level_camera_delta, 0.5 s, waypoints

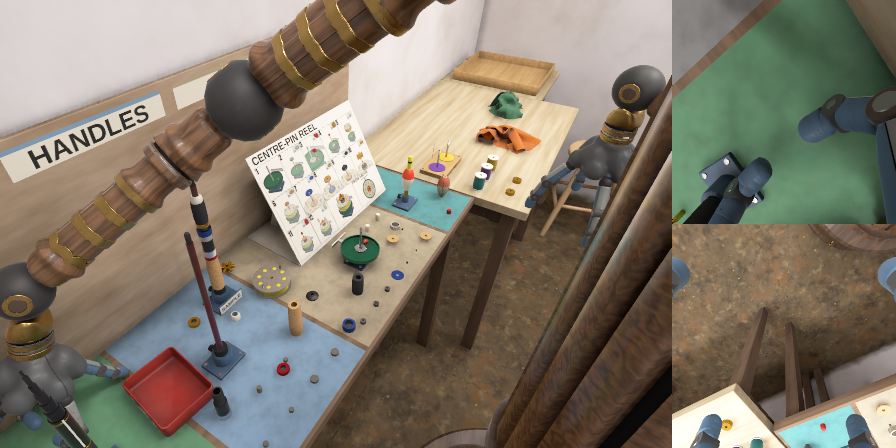R 558 579 760, 0 100 0, -95 0 31, 195, tips 0 -110 179, 109 0 179, 0 109 179, -109 0 179. L -483 719 324, -13 95 -28, -90 0 43, 39, tips 0 29 163, 146 0 157, 0 -29 163, -149 0 155. Base. Camera 764, 0 63 78, 100 0 0

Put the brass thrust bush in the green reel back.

R500500500 L481499462499500500499t500499500m500501500r494500491 B500500500
